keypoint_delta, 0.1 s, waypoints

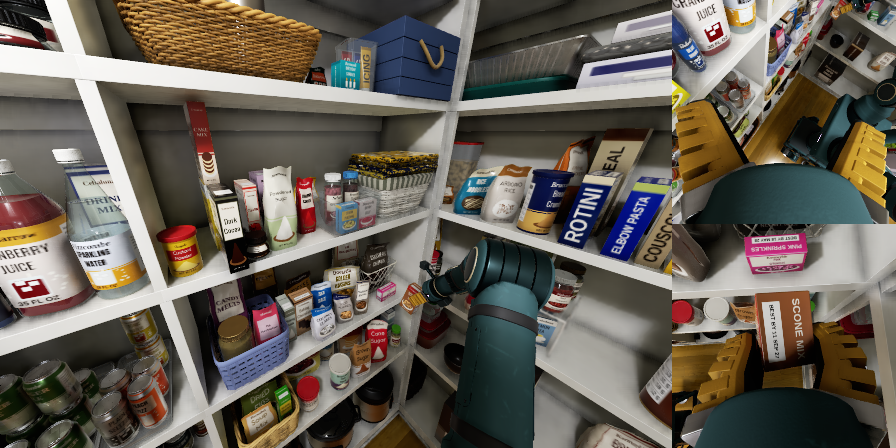R 303 551 656, -32 77 56, 78 -12 61, 43. L -444 124 67, 40 64 66, 87 -5 -49, 87. Camera 658, 0 38 93, 100 0 0

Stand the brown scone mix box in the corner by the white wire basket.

R531551556511495518506501498 L500500500504500498496500502
